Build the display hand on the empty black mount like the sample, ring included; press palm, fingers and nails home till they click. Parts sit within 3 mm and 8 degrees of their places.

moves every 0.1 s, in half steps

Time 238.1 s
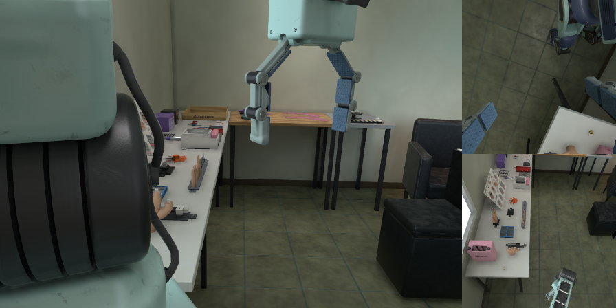C516 R523524356500600500417500444138e485429281

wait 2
B500499501
B500497502
B500495504
B500494505
B500492506
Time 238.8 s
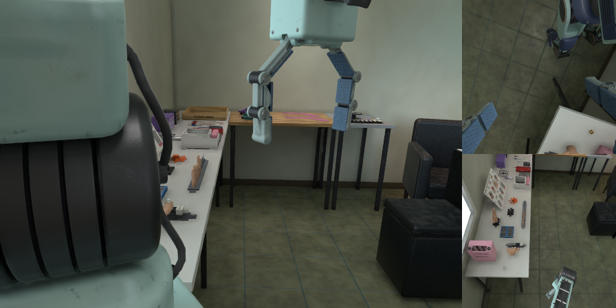C516 R523524358500600500418500443138e486429282

B500491506
B499490508
B499488509
B500486510
B500485511
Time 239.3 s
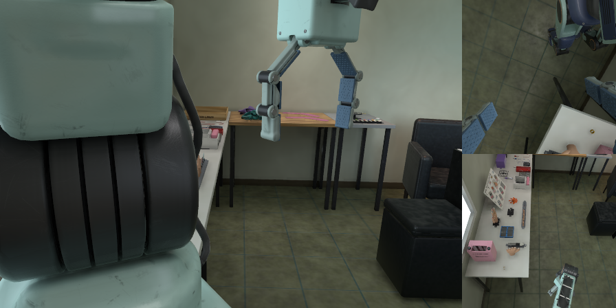C516 R526524362500600500420500440138e492429286

B500484512
B500483513
B500482514
B499480515
B499478516
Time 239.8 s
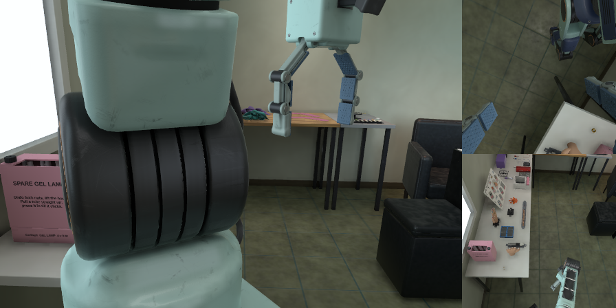C516 R530524370500600500423500437138e500429292

B500477517
B500476518
B500475519
B500474520
B500473521
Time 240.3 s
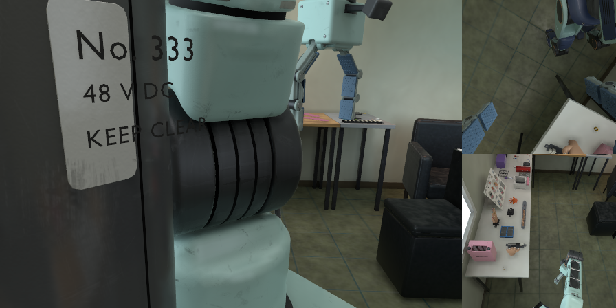C516 R535524380500600500427500432138e510429301

B499472522
B499470522
B500470523
B500468524
B500467525
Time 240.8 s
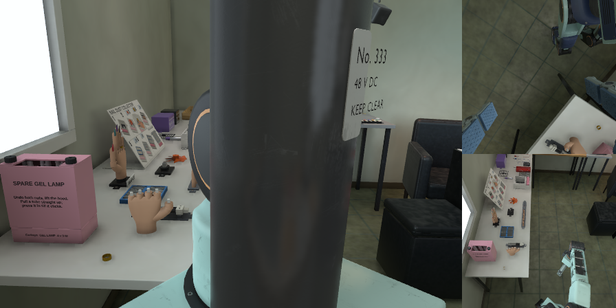C516 R540524394500600500433500426138e522429313

B500466525
B500466526
B500465527
B500465527
B500464527
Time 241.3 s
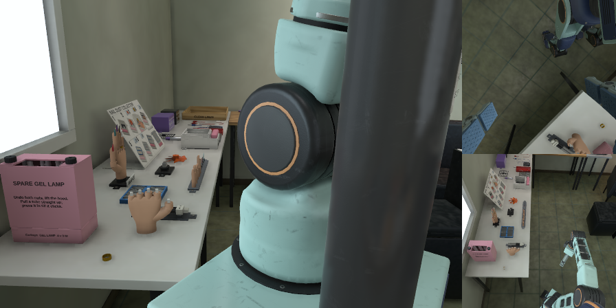C516 R545524412500600500442500419138e535429329

B500462528
B500462529
B500461529
B499461529
B499461530
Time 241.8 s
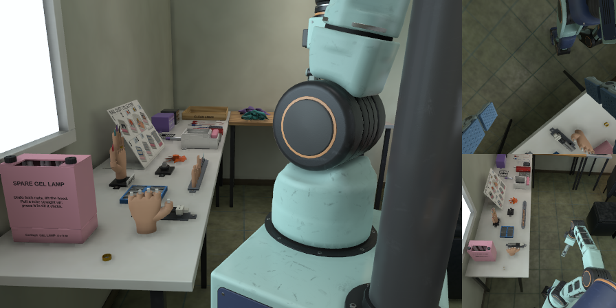C516 R548524431500600500451500413138e547429347

B500460531
B500460530
B500460530
B500460530
B500459531
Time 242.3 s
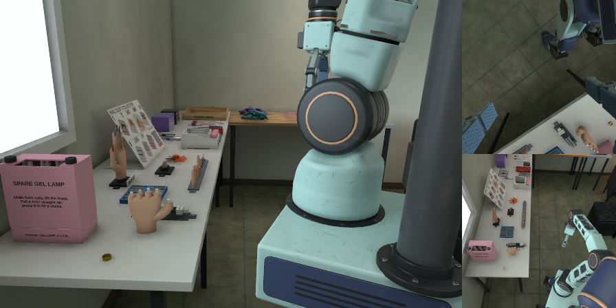C516 R549523451500600500461500408138e558429367

B500458531
B500459531
B500459532
B500459531
B500458531
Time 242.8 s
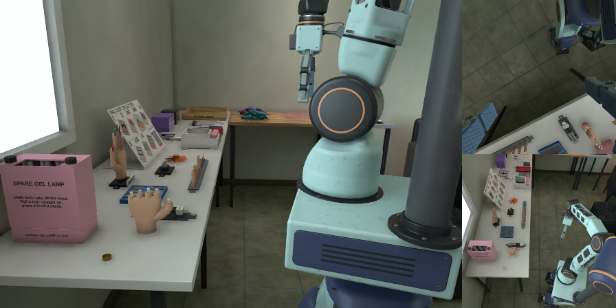C516 R547523471500600500473500404138e566429390

B500459531
B500459531
B500460530
B500460530
B500461530
